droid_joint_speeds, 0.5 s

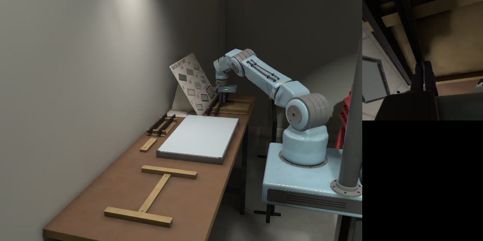R joints 47 70 -24 42 -1 84 2, 469 -579 39, 0 -1 -100, -100 0 0, 4. Torso joints 528. Base. Camera 135 1144 583, 30 -89 -35, -95 -31 -3

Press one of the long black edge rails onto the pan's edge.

[-0.03, -0.13, -0.01, 0.12, -0.03, 0.03, -0.02, 1.00, 0.000, 0.000, 0.000, 0.000]
